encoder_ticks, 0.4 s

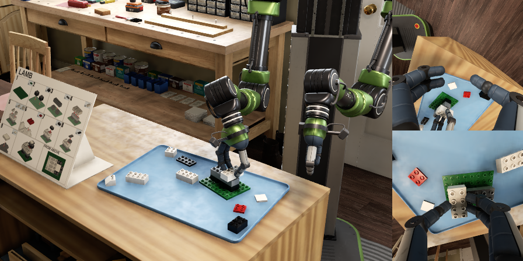R joints 13 7 111 32 -97 128, 515 -269 76, -3 -4 -100, -66 -75 5, 25, tips 0 -20 144, 12 22 146, -12 22 146. L joints -32 23 98 -16 -84 -159, 573 -50 134, 0 0 -100, 99 -12 0, 42, tips 0 30 130, 12 -29 131, -12 -29 131. Torso joints 619. Base. Camera 1806 -136 827, -89 -17 -43, -18 98 -1
2197,2129,3315,2416,940,3509,25,0,-20,144,12,22,146,-12,22,146,1685,2313,3166,1868,1089,239,42,0,30,130,12,-29,131,-12,-29,131,619,0,0,2048

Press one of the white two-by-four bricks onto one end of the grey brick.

2197,2114,3301,2414,965,3493,10,0,3,134,12,0,137,-12,0,138,1686,2314,3163,1868,1090,239,42,0,30,130,12,-29,130,-12,-29,130,619,0,0,2048
